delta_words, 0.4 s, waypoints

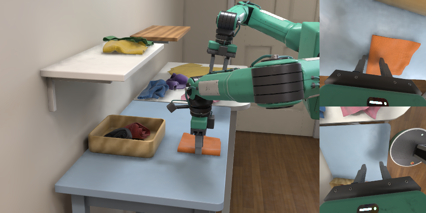R 237 343 1527, -15 99 -1, 99 15 -4, 40. L 134 507 1145, 3 99 11, 20 -11 97, 41. Base. Camera 1328, 0 31 95, 100 -1 0

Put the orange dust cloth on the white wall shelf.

R right 0 L down 8 away 1 close 6 B500500500
